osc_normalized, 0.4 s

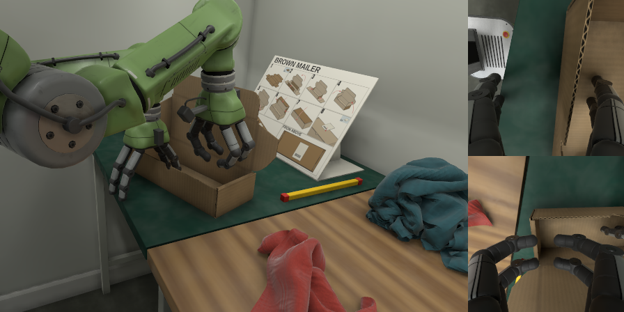R 479 -141 108, 15 0 -99, -3 100 0, 20, tips 18 -18 131, 18 18 130, -18 18 131, -18 -18 131. L 422 25 13, 1 0 -100, 100 4 1, 126, tips 18 75 147, 18 -74 147, -18 -74 146, -18 74 146. Base. Camera 29 -555 371, 71 60 -38, 67 -74 9

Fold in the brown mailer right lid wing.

[0.000, 0.000, 0.000, 0.000, 0.000, 0.000, -0.86, 0.000, -0.313, 0.103, 0.000, 0.319, 0.101, 0.000, 0.311, 0.101, 0.000, -0.319, 0.101, 0.000, 0.000, 0.000, 0.000, 0.000, 0.000, -1.00, 0.000, 0.000, 0.000, 0.000, 0.000, 0.000, 0.000, 0.000, 0.000, 0.000, -0.009, 0.002, 0.000, 0.000, 0.000]
